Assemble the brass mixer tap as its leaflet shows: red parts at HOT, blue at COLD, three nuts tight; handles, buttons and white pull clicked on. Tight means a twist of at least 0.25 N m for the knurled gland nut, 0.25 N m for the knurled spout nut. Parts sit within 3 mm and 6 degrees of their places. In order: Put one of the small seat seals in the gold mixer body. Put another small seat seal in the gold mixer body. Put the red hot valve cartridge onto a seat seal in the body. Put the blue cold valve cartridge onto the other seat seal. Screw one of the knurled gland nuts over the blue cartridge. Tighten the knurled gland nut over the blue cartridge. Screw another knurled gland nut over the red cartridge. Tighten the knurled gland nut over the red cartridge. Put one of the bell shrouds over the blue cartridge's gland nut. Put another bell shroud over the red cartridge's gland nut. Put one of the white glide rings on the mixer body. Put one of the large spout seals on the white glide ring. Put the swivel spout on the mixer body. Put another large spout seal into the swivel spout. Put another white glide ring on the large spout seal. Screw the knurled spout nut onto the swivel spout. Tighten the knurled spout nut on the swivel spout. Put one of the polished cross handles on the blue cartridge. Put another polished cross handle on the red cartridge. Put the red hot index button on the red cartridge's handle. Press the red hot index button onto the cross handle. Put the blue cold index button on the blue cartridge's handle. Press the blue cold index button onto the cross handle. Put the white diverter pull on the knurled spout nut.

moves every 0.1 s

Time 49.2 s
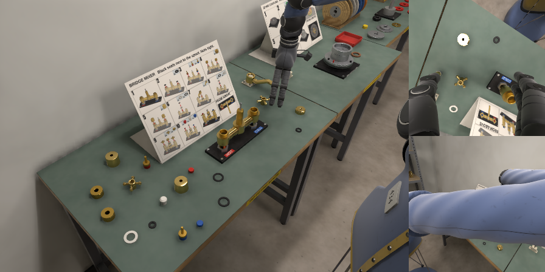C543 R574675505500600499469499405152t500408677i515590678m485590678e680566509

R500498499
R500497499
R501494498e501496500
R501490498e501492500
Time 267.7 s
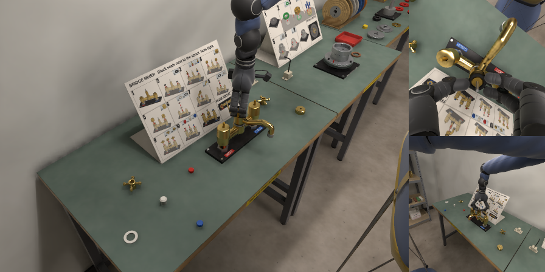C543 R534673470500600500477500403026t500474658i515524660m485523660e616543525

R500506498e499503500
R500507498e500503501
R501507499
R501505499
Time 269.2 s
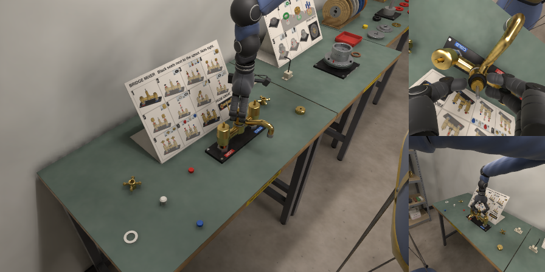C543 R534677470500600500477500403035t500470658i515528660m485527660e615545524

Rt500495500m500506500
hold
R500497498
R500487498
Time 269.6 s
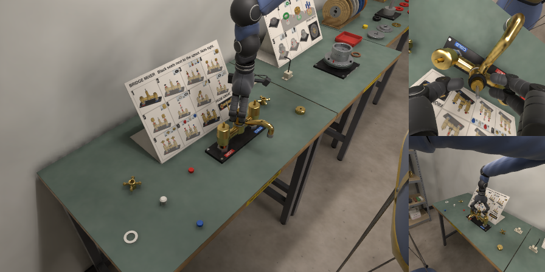C543 R534677470500600500477500403048t500464658i515534660m485535660e615545524

R500476498
R501468499
R500466497e507484501
R495468492e498484499
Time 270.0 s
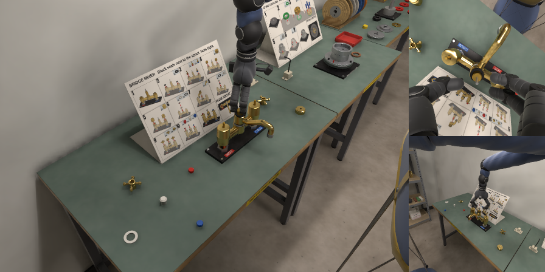C543 R534665470499600500477500403048t500464658i515534660m485535660e618539525

R488471485e489486498
R479478473e472489494
R470487463e456493489
R466496458e450499486
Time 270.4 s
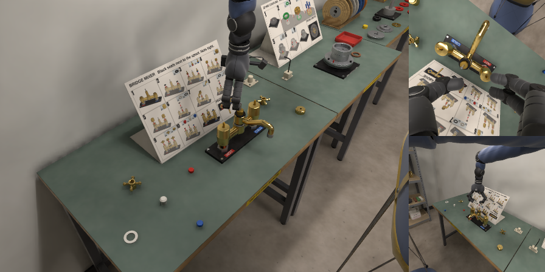C543 R525656459500600500476500403048t500464658i515534660m485535660e605534521

R465501456e448502483
R467505457e451505482
R467508457e452508480
R468511457e453511478
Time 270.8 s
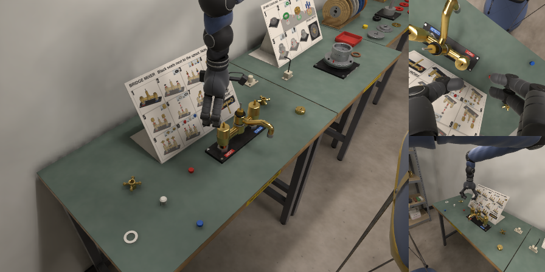C543 R510658441500600501476501403048t500464658i515534660m485535660e581535512

R466510458e454511475
R466512457e455513473
R467513457e458514473
R467513458499499501500e461513472
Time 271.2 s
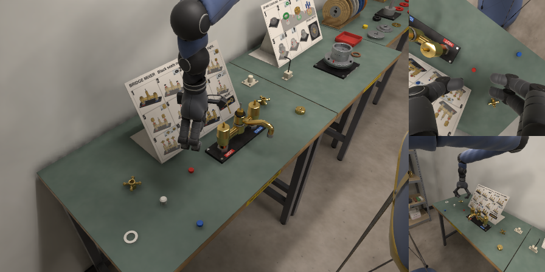C543 R495664422500600501476501403048t500464658i515534660m485535660e560539499

R468516458e462516470
R468516459500500501500e462516468
R468516459
R468517459
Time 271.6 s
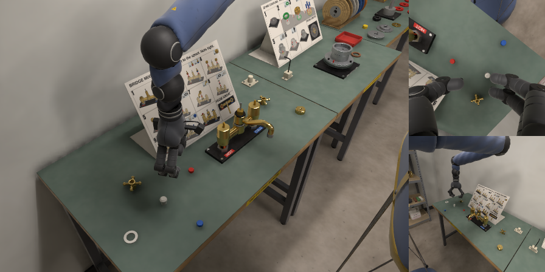C543 R481672404501600500477500403048t500464658i515534660m485535660e542546484

R468517460
R469519460e469517461
R468520460e471516460
R468521460e472519457
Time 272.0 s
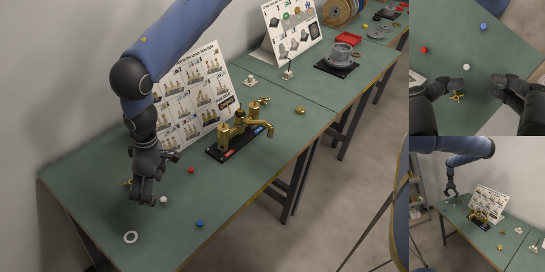C543 R466680387501600500477500403048t500464658i515534660m485535660e528553466

R470523461e475521457
R471524463
R475528467
R481525477
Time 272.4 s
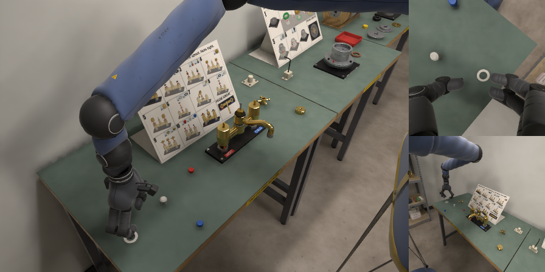C543 R454691371501600500477500403048t500464658i515534660m485535660e518562447

R490521487
R496511495
hold
hold
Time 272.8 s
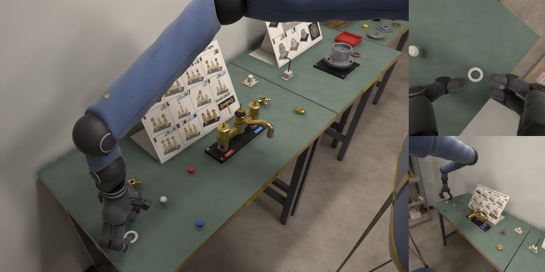C543 R451697367500600500477500403048t500464658i515534660m485535660e517567442

hold
R500499499
hold
hold
R500500499
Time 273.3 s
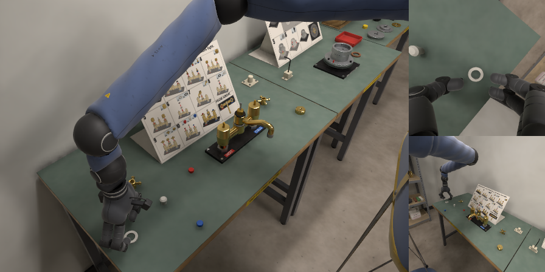C543 R451697367500600500477500403048t500464658i515534660m485535660e517567442

hold
hold
hold
R502509500
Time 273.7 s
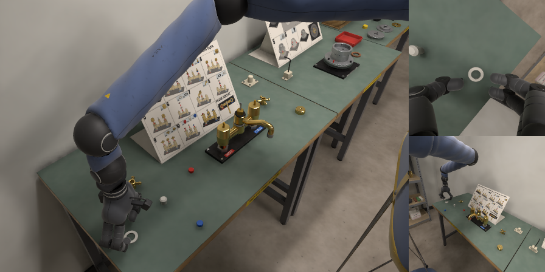C543 R450698367500600500477500403048t500464658i515534660m485535660e517567442

R503520500
R502524499e500515493
R501521499
R501511499
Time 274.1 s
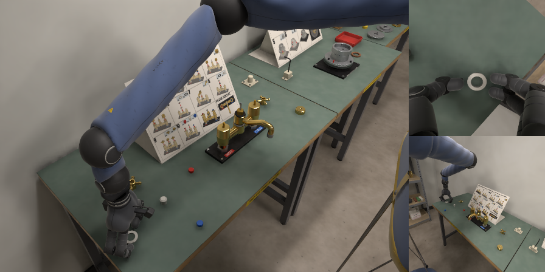C543 R451708368500600500477500403048t500464658i515534660m485535660e517572440

R501502498
hold
hold
Rt500505500i500495500m500495500
hold
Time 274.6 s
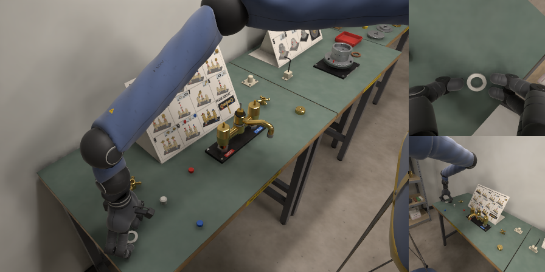C543 R451708368500600500477500403047t500464658i515533660m485534660e517573440

hold
Rt500505500i500496500m500496500
Ri500496501m500496501
Rt500504501i500496501m500496501
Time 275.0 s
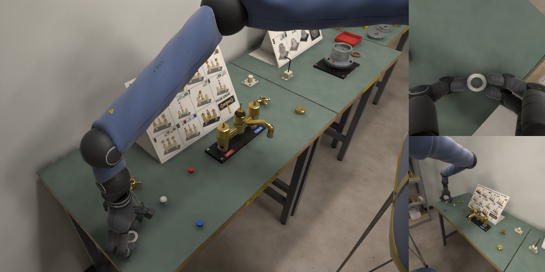C543 R451708368500600500477500403035t500471658i515527660m485528660e517573440

Rt500503501i500496501m500496501
Rt500503500i500495500m500495500
Rt500503500i500495500m500495500
Rt500499500i500499500m500499500
Rt500501499i500498499m500498499
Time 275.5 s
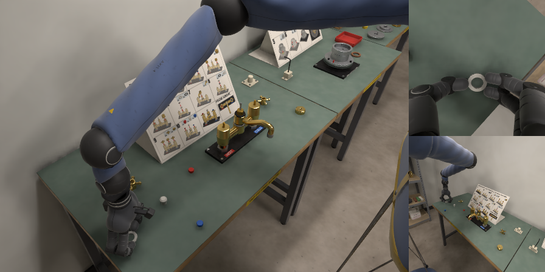C543 R451707368500600500477500403029t500472659i515524660m485525660e517573440

hold
Rt500503499i500497499m500497499
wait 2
R501493499
R502484501
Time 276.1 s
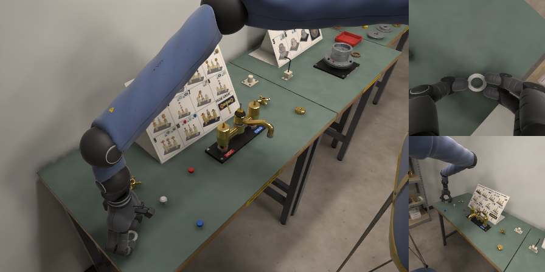C543 R451706368500600500477500403029t500472659i515524660m485524660e517572440

R508475508
R515471517
R523471526e514479535
R528472532e517480538
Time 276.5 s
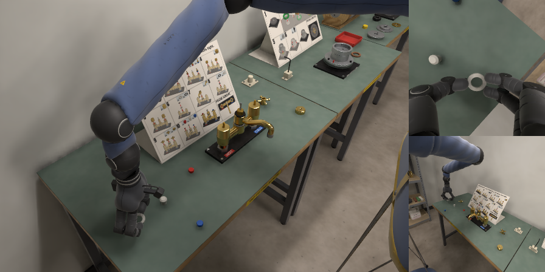C543 R459694377499600500477500403028t500473659i515523660m485524660e521564452

R530474535e520482539
R530476535e524483541
R531478535e526484540
R532479536e528485539
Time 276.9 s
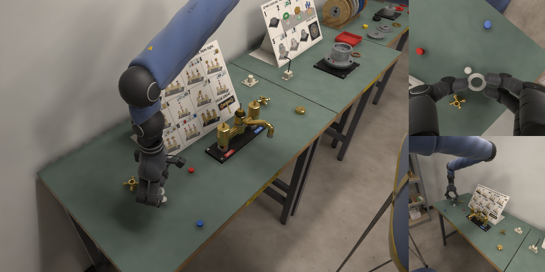C543 R470685391499600500477500403028t500473659i515523660m485524660e531556470

R532480537e529484537
R532481537
R532480537
R532481537
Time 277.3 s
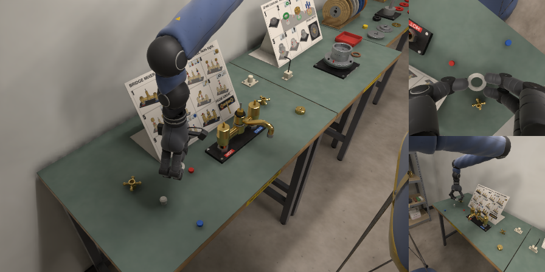C543 R486676410499600500477500403028t500473659i515523660m485524660e546549487

R532482537e537486533
R532483536e537485531
R532483537
R533484537
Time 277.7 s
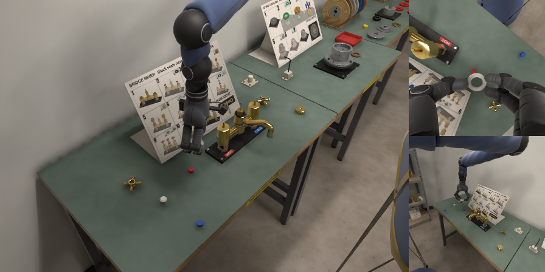C543 R498670425499600500477500403028t500473659i515523660m485524660e563542502

R533484538
R532484538e545487525
R532485538e545487522
R533486537e549492522
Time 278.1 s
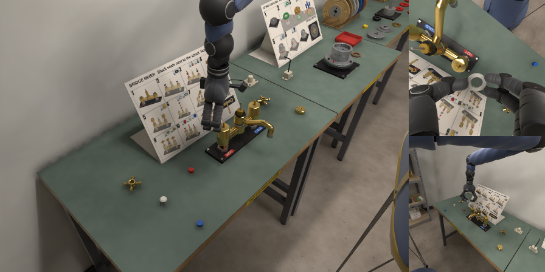C543 R512663443499600500477500403028t500473659i515523660m485524660e584537513

R533487537e550493520
R533489538
R532491538
R531496535
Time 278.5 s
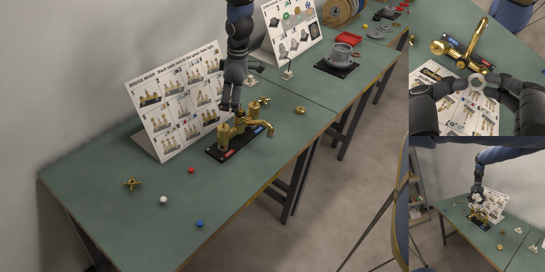C543 R528659462499600499477499403028t500473659i515523660m485524660e607535522

R525502528
R517509519e524504505
R508515508
R502518501
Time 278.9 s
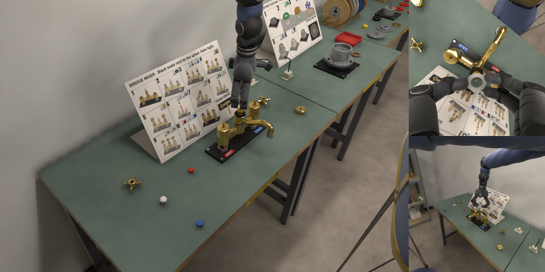C543 R534663469500600499477499403028t500473659i515523660m485524660e618537525

R500519499
R501517499
R501509499
hold
